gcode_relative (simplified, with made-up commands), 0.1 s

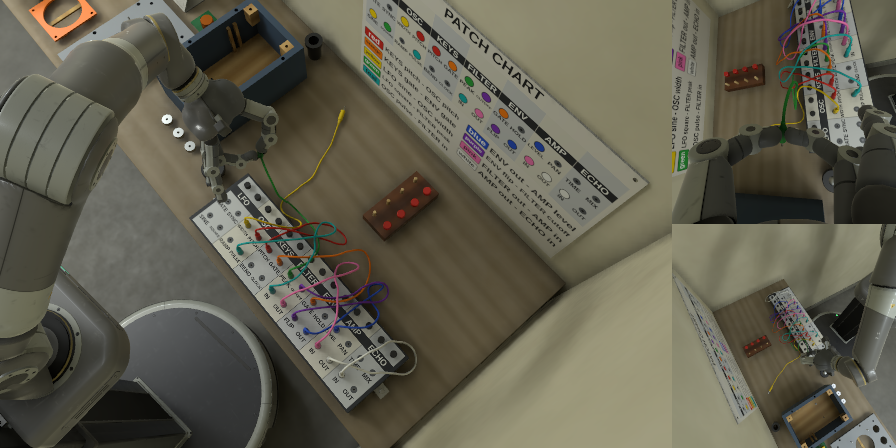R 553 9 207, 11 -57 -81, -92 24 -30, 3, tips 0 -15 158, 30 103 172, 0 11 161, -30 112 167. Base. Camera 311 -425 1184, 23 22 -95, 66 -75 -2

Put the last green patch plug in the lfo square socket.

G91 G1 X-24.7 Y4.2 Z-7.2 A-4.9 B2.6 C2.8 S0.0
